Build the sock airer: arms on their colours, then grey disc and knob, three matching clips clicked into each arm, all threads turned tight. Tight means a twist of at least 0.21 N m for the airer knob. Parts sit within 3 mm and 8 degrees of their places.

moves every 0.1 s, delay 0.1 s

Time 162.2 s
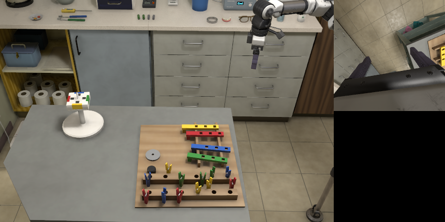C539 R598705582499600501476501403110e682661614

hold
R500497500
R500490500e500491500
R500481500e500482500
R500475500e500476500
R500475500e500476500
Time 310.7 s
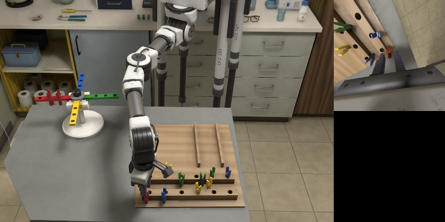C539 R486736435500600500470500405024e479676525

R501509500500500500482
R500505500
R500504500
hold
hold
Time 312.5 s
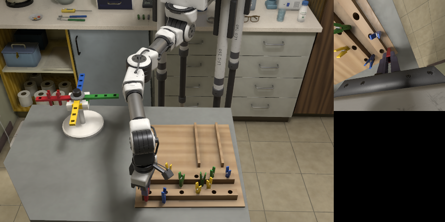C539 R486735435500600500468500405008e479677525

R486451512500511500497
R478453520500512500497
R469460527500512500497
R464467532500512500497
R460474535500512500497
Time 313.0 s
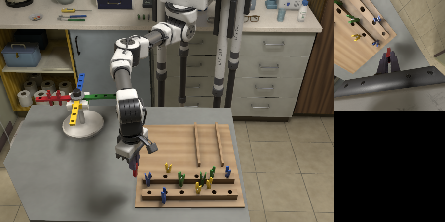C539 R476713444500600499450499413008e469665532

R459479537501512500497
R458484538501512499497
R457487539500512499497
R456489539500512500497e470498540
R457490539501512500497e475498538
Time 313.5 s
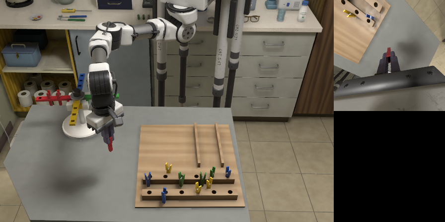C539 R454704464500600499433499426008e450659551

R457491539501512500497
R457491539501512500497
R457491539500512500497
R457491539500512500497
R456490539500512500497
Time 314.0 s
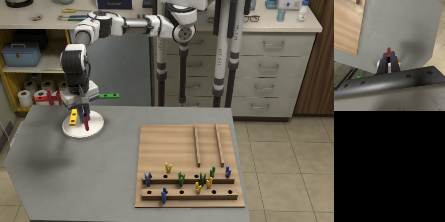C539 R432699484500600499418500442008e439657570

R457490539501511500497
R457491539500512500497
R457491539500512500497
R456491540500512500497
R457490539501512500497
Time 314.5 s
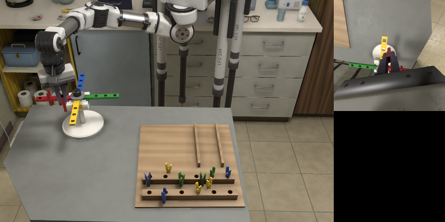C539 R410694504500600499408500460008e434655588

R457491539501512500497
R457492539500512500497
R456495540500512500497
R458500539500511500497
R465511532500511500497
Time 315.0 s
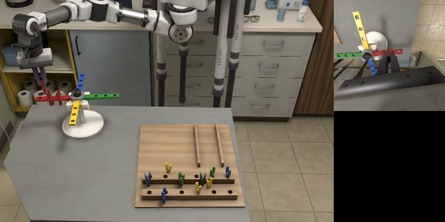C539 R388690524500600500402500481008e433653599

R475521523500511501497
R486522512501508501497
R495518504501503500497
R500510500500500500497
R500504500500500500497
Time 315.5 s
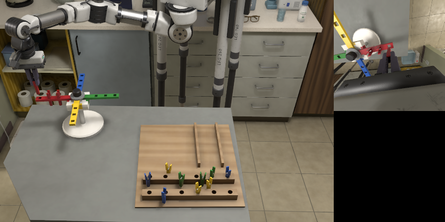C539 R379699532500600500400500493008e432657603

R500500500500500500497
R500500499500500500497
R500500499500500500497
R500500500500500500497
R500500500500500500497
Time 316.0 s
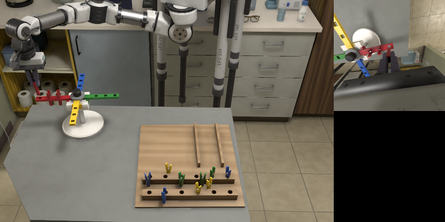C539 R379699532500600500400500493008e431658603

R500500500500500500497
R500500500500500500497
R500500500500500500497
R500501500500500500497
R500505500500500500497
R500510500500499500497
R500512501500500500497
R500511501500500500497
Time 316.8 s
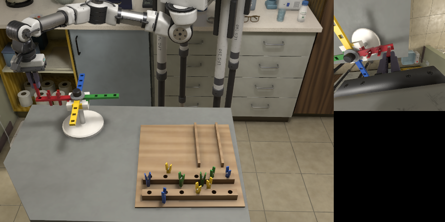C539 R379702532500600500400500493008e431659604

R500509500500500500497
R501508499500500500497
R501505500500500500497
R500502500500500500497
R499500500500500500497
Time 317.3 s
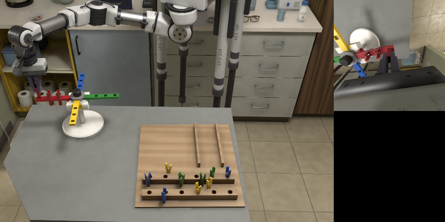C539 R379706533500600500400500493008e431661605

R500500499500500500497
R500500500500500500497
R500499500500500500497
R500499500500500500497
R501499500500500500497
R501499500500500500497
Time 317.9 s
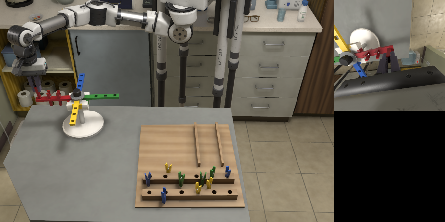C539 R379706532500600500400500493008e431661605

R500499500500500500497
R500500500500500500497
R500500500500500500497
R500504501500500500497
R500510502500500500497
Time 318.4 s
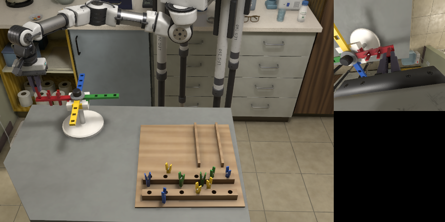C539 R379705532500600500400500493008e431661605

R500516502500500500497
R500517501500500500497
R500516500500500500497
R500513500500500500497
R500512499500500500497
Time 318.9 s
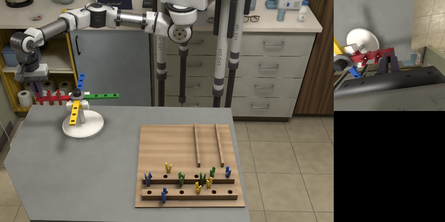C539 R379713533500600500400500493008e430664606

R500514500500500500497
R500517500500500500497
hold
R500516500
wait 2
R500506500
R500498500
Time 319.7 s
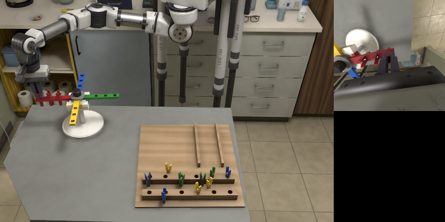C539 R379713533499600499400499493008e430665606

R500496500
R500496500
hold
hold
R500498500500501499516
hold
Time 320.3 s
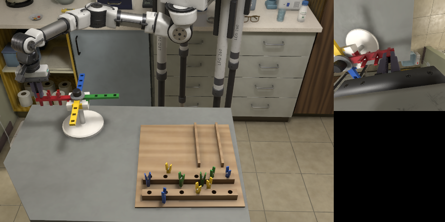C539 R379713533499600500400499493008e430664607

hold
hold
hold
R500500500
hold
hold
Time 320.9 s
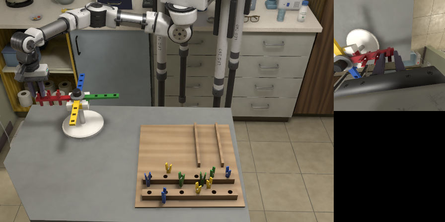C539 R379712533500600499400500494024e430664606

hold
hold
hold
R500501500
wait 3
R500491500
R502481498500499500500
R512471493500498500500
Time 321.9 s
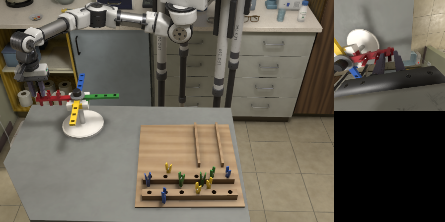C539 R379711533500600500400500494024e430664606

R523468486500496500500
R535475478500496500500
R544486473500495500500
R549497470500495500500
R549503470500495500500
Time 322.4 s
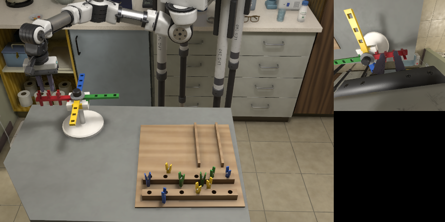C539 R395699523500600500401500487024e432657604

R549507470500496500500
R548508470500496499500
R548508470500496499500
R548508471500495500500
R549509471500495500500e502505475
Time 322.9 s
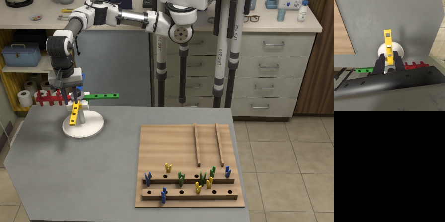C539 R420703508500600500402500479024e432657597

R549508470500495500500
R549509470500496500500
R549508470500496500500
R548509470500496499500
R548508470500495499500
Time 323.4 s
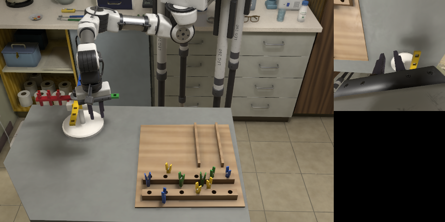C539 R445707492499600500404500471024e434658583

R548509471500495500500
R549508471500495500500
R549509471500496500500
R549509470499496500500
R548508470499495500500
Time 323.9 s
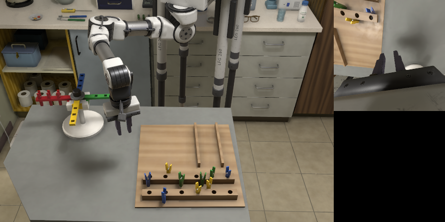C539 R470712477500600501407500464024e441659565

R548508470500495500500
R549508470500496500500
R549509471500496500500
R548508471499495500500
R548509471499495500500
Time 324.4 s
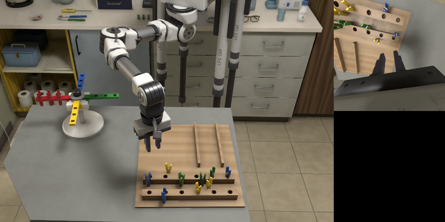C539 R495716462500600501410500456024e455661545

R549509470500495500500
R549509470500496500500
R548510471499496500500
R546513473499495500500
R539519477500495500500
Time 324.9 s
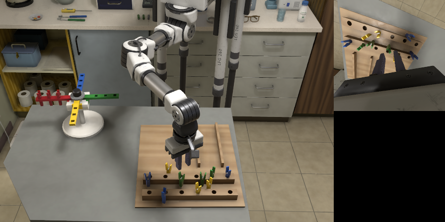C539 R519721447500600500414500449024e475665528

R529524482500496500500
R515522490499497500500
R505517497
R499509500
hold
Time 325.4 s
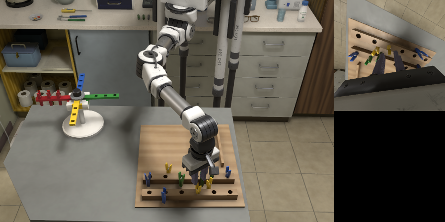C539 R529730441500600500417500444024e489671521

hold
R500500500
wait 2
R501508500
R502515500
R502520500
R501518500500499500500
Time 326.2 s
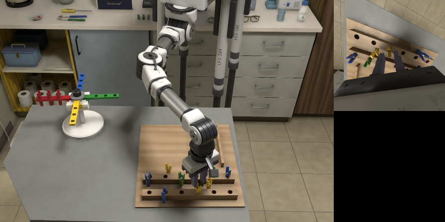C539 R530734441500600500417500445024e489673521

R500514500
R500510500500500500482
R500506500
R500504500
hold
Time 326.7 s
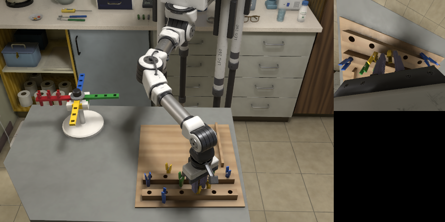C539 R530741441500600500417500444016e489676521

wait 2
R500501500500500500497
R500501500500500500497
R500501500500500500497
R500501500500500500497
R500499500500500500497
R500492500500500500497
R500481500500500500497
R498465501500500500497
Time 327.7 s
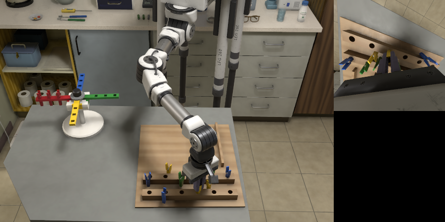C539 R530739441500600500417500444008e489676521

R495454503500499500497
R488450507500495500497
R481451512500491500497
R474456517501489499497
R468461522501489499497
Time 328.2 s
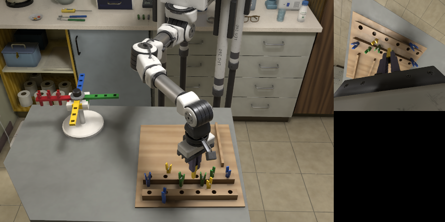C539 R524716444500600499422499437008e484665524

R462469525500489500497
R458474527500489500497
R456480529501489500497
R456483530501489500497
R455487530500489500497
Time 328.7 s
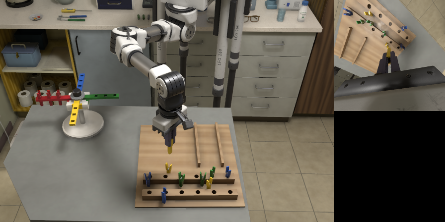C539 R504702458500600500436500423008e466656536

R454490531500489500497e465500534
R454492531501489499497
R454494531501488499497
R453496531501488500497
R453496531500489500497
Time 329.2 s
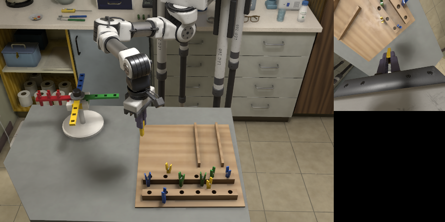C539 R480697474500600500453500412008e448655554

R453496531500489500497
R454495531500489500497
R454495531500489500497
R454496532501489500497e488492539
R453496532501489500497e491489538
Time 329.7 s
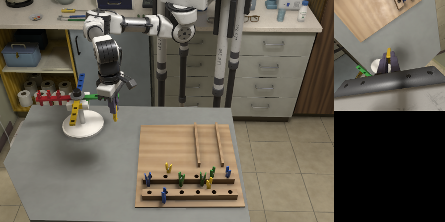C539 R457695490500600499471499404008e437656574

R453495531500489500497
R453496531500489500497
R453496531500489500497
R454497531500489500497
R455499530500488500497e499493530
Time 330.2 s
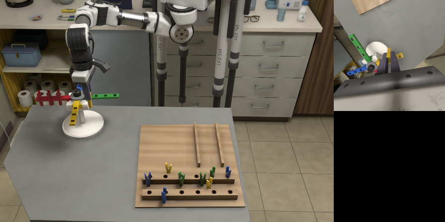C539 R433693506500600500491500400008e433655592

R460506527500488500497e500493526
R468512522500490500497
R481517513500493500497
R492515505500497500497
R499509500500500500497
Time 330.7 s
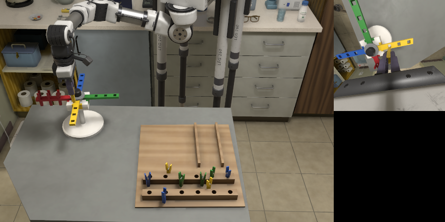C539 R417698517500600500507499400008e432656604

R501504500501500501497
R501501500501500501497
R501500500500500500497
R500500499500500500497
R500500500500500500497
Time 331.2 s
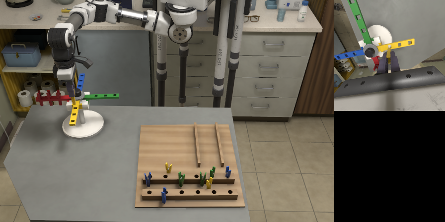C539 R417699517500600500507500400008e432657604

R500500500500500500497
R500500500500500500497
R500500500500500500497
R500500500500500500497
R500501500500500500497
R500505499500501500497
R500510499500501500497
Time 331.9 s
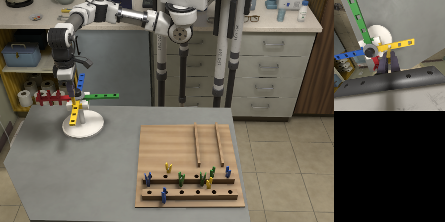C539 R417699517500600500507500400008e432657604

R500512499500501500497
R500512500500500500497
R500510500500500500497
R500508500500500500497
R500504500500500500497
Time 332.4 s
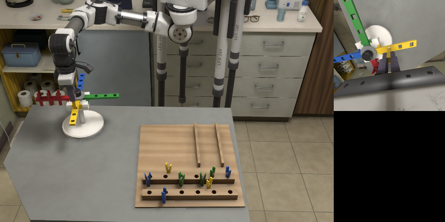C539 R417705517500600500506500400008e431659604

R500501500500500500497
R500500500500500500497
R500500500500500500497
R500501500500500500497
R500506500500500500497
R500513500500500500497
R500517500500500500497
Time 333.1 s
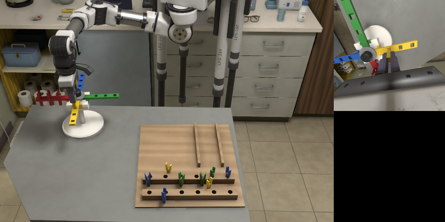C539 R417707517500600500506500400008e431660605

R501517500500500500497
R501514500500500500497
R500511500500500500497
R500511500500500500497
R500515500500500500497
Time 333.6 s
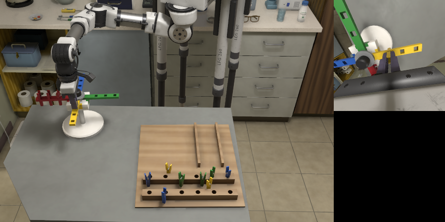C539 R417713517500600500506500400008e430663605

R500516500500500499497
hold
hold
R500507500
R500500499
R500498499
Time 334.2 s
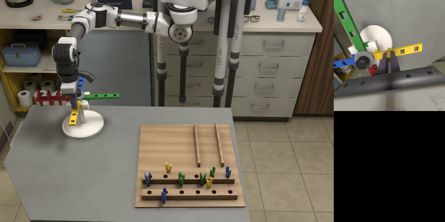C539 R417714517499600500506500400008e430664605

R500497500
hold
hold
R500499499501500500516
hold
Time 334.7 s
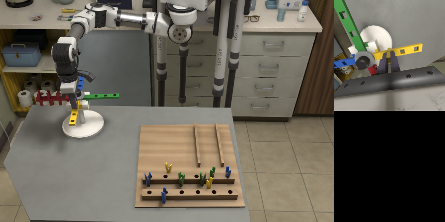C539 R417714517500600499506499400008e430664606

R500500499
R500500500
R500501501500500499500
hold
R500500500
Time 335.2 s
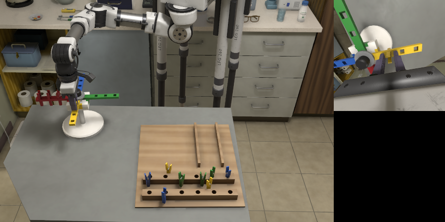C539 R417713517500600500506500400024e430663605

hold
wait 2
R500491500
R502481499
R509469494
R519464488
